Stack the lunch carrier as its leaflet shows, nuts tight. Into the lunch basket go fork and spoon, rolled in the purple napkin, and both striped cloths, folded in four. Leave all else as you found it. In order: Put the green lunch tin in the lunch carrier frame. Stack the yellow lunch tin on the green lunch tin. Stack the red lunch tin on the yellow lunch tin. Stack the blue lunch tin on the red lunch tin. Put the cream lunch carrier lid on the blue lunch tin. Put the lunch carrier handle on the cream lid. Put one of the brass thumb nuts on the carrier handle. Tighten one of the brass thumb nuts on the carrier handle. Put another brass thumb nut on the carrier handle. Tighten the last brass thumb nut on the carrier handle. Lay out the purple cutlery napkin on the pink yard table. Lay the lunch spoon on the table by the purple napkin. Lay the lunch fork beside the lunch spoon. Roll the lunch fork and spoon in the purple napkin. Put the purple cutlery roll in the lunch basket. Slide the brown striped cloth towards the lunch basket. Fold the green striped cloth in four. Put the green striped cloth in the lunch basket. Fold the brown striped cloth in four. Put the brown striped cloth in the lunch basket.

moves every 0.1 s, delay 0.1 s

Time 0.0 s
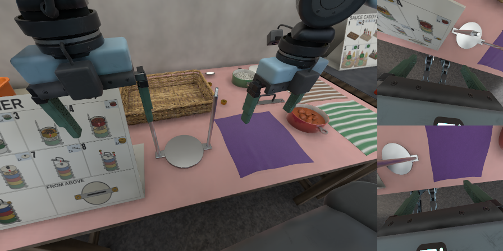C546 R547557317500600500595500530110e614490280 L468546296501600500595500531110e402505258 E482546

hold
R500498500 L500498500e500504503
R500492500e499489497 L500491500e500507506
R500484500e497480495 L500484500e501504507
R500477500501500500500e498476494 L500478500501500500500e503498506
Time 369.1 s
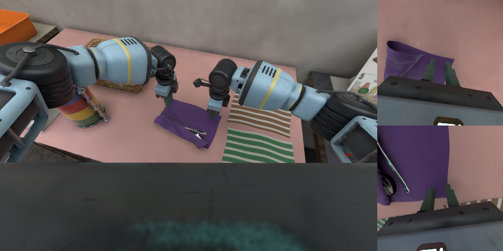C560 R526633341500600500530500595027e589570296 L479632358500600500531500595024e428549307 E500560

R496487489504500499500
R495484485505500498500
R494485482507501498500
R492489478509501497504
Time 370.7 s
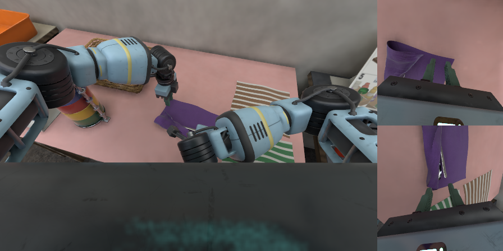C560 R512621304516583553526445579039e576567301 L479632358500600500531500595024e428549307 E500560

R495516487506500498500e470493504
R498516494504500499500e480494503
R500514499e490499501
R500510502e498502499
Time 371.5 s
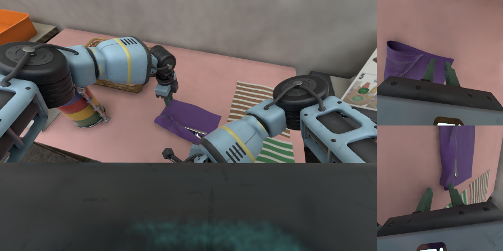C560 R510630299519576562523435573039e563565303 L479632358500600500531500595024e428549307 E500560

R498500504499501499500
R497501507499501499497
R497501510
R498501511500500500493
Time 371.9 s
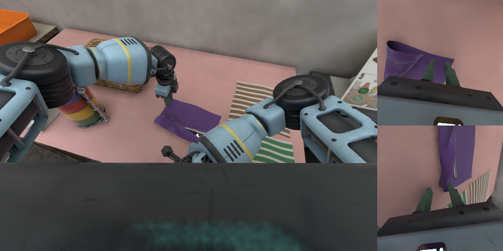C560 R509630300520577561524436573036e562564303 L479632358500600500531500595024e428549307 E500560

R500502510
R501503509500500500493
R502503507
R501503504500500500493
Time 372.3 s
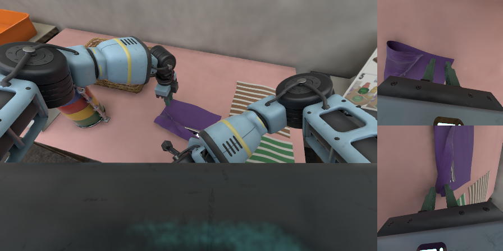C560 R509631305520577561524436573022e564563304 L479632358500600500531500595024e428549307 E500560

R501503502
R500502501500500500494
R500501501
R500500500500499500497
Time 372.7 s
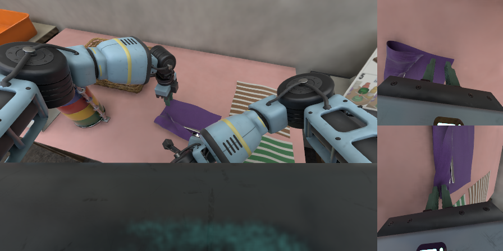C560 R510632306520577561524436573009e564564303 L479632358500600500531500595024e428549307 E500560

hold
R500500500500500500497
hold
hold
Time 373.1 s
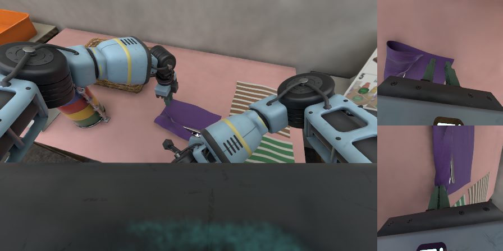C560 R510632306520577561523436573002e565563304 L479632358500600500531500595024e428549307 E500560

R500500500500500500504
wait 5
R501497501497500501500
R502494503495500503500
R505492506491500504500
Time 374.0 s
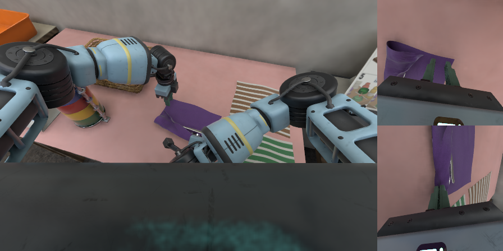C560 R510631306519579559524438575002e566563304 L479632358500600500531500595024e428549307 E500560

R507490508488500504500
R509490510487500504500e527483501
R510492512487500504500
R511495514487500504500
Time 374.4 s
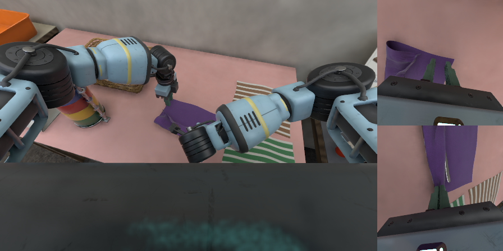C560 R513627310514589544527454585002e576557304 L479632358500600500531500595024e428548307 E500560

R511497515487500504500
R511500515487500504500
R511503515487500504500
R510506515487500504500
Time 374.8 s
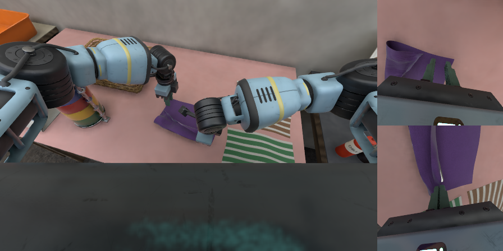C560 R518627317509596525530474592002e587553302 L479632358500600500531499595024e428548307 E500560

R509508514488500504500
R507509512490500504500
R506508510491500504500
R504507508492500503500
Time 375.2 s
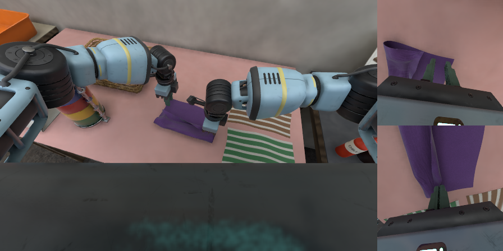C560 R522630322502600508531492595002e593554300 L479632358500600500531500595024e428548307 E500560

R503507505494500502500
R501504502497500501500
R501501501499500500500
hold
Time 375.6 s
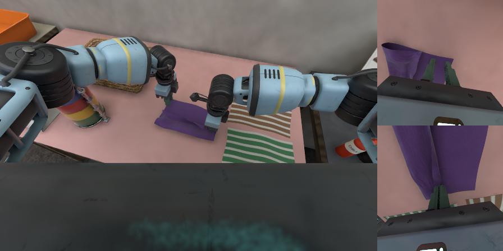C560 R523632324499600500531500595002e594556299 L479632358500600500531500595024e428548307 E500560

hold
R500501500500500500510
R500503500499500499512 L500500500499499501500
hold
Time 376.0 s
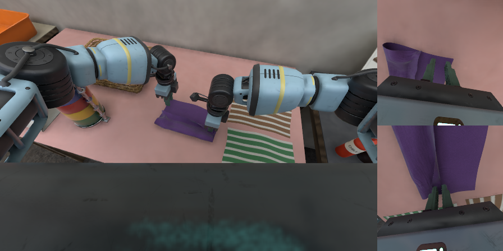C560 R523632324500600500531500595014e594556299 L479632358500600500530500595024e428548307 E500560

R500501501
R501501502
R501501503
R502501506e499497501
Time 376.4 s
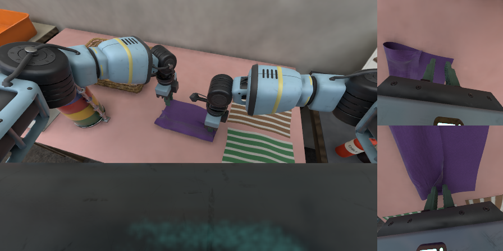C560 R523633325501600499531500595014e593557300 L479632358499600500530501595024e429549307 E500560

R502501508500500500503 L500500500
R503501511
R504500512 L501500501
R504499514 L502500502
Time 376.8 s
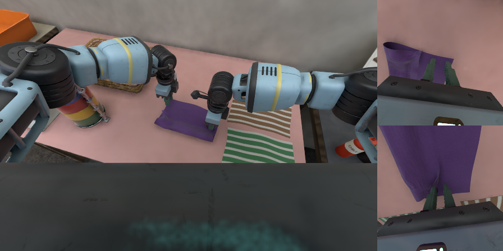C560 R525634329501600499531500595017e592556300 L479632358499600500530501595024e429549307 E500560

R504498515500500500505 L503501502
R504497516 L503501503
R504496517 L503500503
R504497518 L503500502
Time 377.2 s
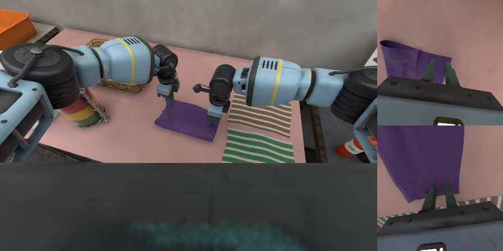C560 R527633336501600499531501595022e591556300 L480632360499600500530501595024e431549307 E500560

R504499517 L503501502
R504502514 L503501503
R503503510501500500503 L503501503
R501502506 L502500502
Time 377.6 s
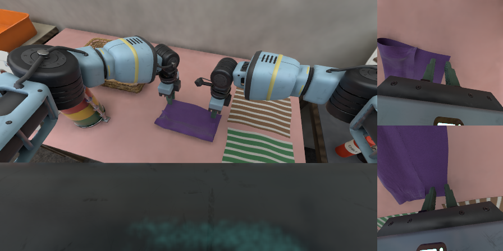C560 R528633342501600499531501595023e590556301 L482632361499600500530501595024e433550307 E500560

hold
hold
hold
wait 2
R500503498 L500503500
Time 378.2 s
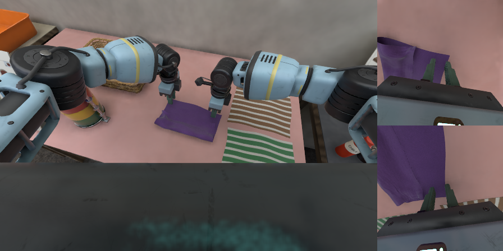C560 R528633343501600500531500595025e589556301 L482632361499600500530501595024e434550307 E500560

R499506496 L500505500
R499507495 L500507500
R498505496e499499500 L500506501
R499503498
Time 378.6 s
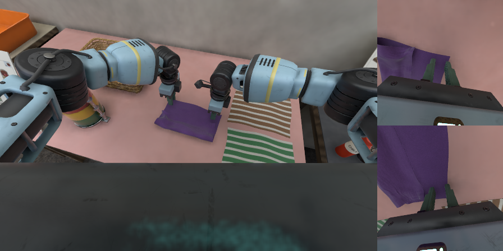C560 R528635342501600500531500595025e589557301 L482635361499600500530501595024e434551307 E500560

L500501500
hold
hold
R500500500 L500500500
R500502500 L500501500
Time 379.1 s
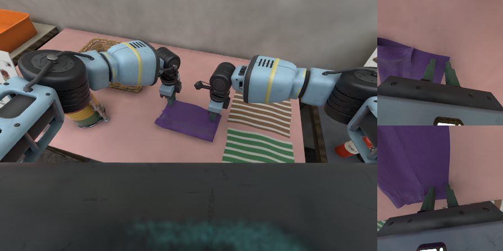C560 R528636342501600500531500595025e589557301 L482635361499600500530501595024e435552307 E500560

R500503500 L500503500
R500504500 L500504500
R500504500499500500497 L500504500
hold
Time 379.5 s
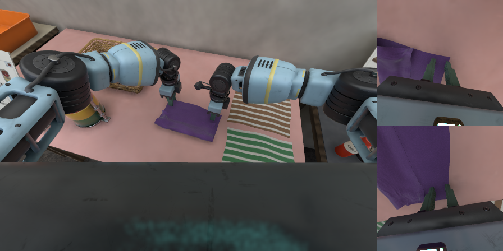C560 R528636342501600500531500595025e589557301 L482636362499600500530500595024e435553307 E500560

R500504500500500500495 L500504500500500500495
hold
L499503499
hold
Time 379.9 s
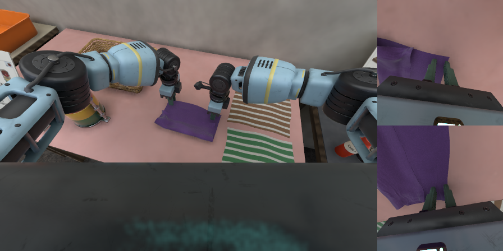C560 R528636342501600501531499595019e589557301 L482636362500600500530500596019e435553307 E500560

R500503499499500500496 L500503500499500500496
hold
R500503499499499500495 L499503500499501500495
hold
